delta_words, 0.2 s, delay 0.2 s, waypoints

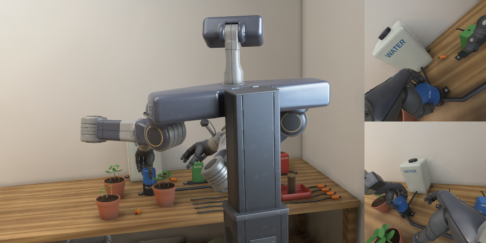R -12 615 2023, -71 69 -12, -18 0 98, 87, tips 15 -4 124, 24 98 125, 6 97 125, -10 40 66, -21 39 60. L -169 666 2051, 0 100 -9, 12 -9 -99, 47, tips 16 -16 124, 21 -78 125, 3 -78 126, -13 -70 122, -27 -72 109. Base. Camera 754, -1 21 98, 100 5 0

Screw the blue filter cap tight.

R right 0t500500500i500500500m500500500r500500500l500500500 L left 1 away 1 cw 27 close 16t501463488i499522495m501515496r500500500l500500500 B500500500
